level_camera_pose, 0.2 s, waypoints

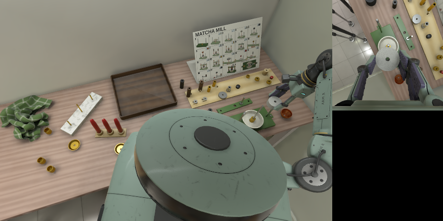R 457 731 472, -28 96 3, 12 1 99, 52. Base. Camera 941, -1 86 51, 100 1 0
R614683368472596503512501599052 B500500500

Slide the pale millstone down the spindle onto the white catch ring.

R608685369472596503512501599048
